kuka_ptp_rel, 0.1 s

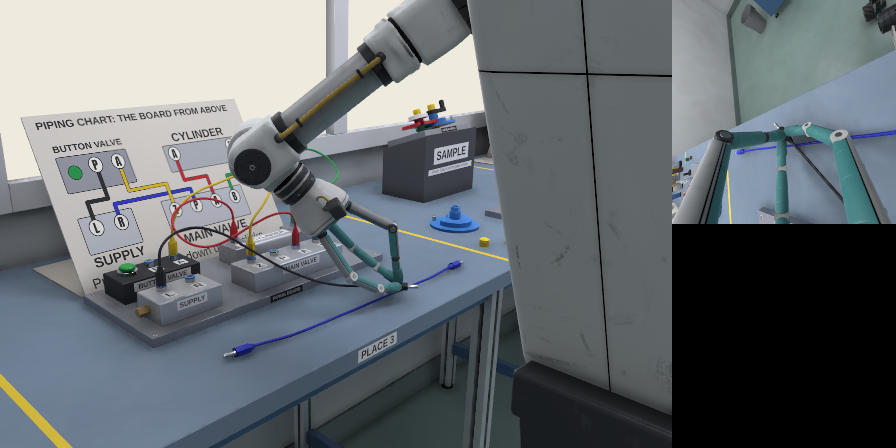R joints 91 29 -129 80 93 -96 7, 521 -386 830, -41 -57 -71, 57 45 -69, 1, tips 0 -3 194, 9 1 197, -9 1 197. Torso joints 387. Base. Camera -70 268 1187, 71 -64 -29, -67 -75 1

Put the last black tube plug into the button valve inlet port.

PTP_REL {A1 0.06, A2 0.06, A3 0.06, A4 0.06, A5 -0.01, A6 -0.09, A7 -0.02}
GRIP(14.6)
